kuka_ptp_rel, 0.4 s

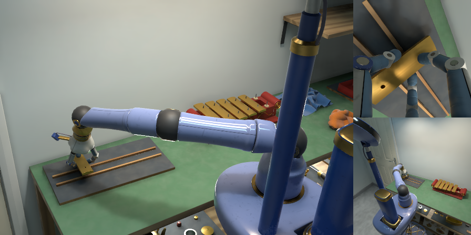R joints -57 83 -53 38 43 56 94, 631 428 62, 36 -2 -93, 42 -89 18, 35, tips 0 -29 146, 16 10 144, -26 15 146. Torso joints 587. Base. Camera -624 831 1042, 71 -47 -52, -53 -85 4

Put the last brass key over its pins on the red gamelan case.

PTP_REL {A1 -3.53, A2 -9.95, A3 0.38, A4 22.10, A5 3.63, A6 -7.49, A7 -14.38}
GRIP(21.0)
